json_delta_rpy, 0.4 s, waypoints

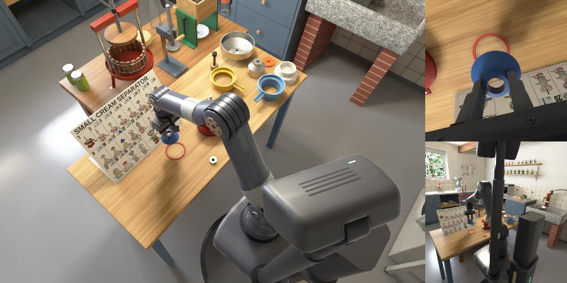R 559 -22 159, 1 1 -100, 1 100 1, 33. Base. Camera 17 348 1155, 33 -39 -86, -76 -65 1

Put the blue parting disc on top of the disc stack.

{"arm": {"position": {"x": -17.2, "y": -124.9, "z": 73.0}, "rotation": {"roll": -0.2, "pitch": 0.0, "yaw": 0.0}, "grip": 0.19}, "base": {"forward": 0.1, "left": -0.2, "turn_left": 0.0}}
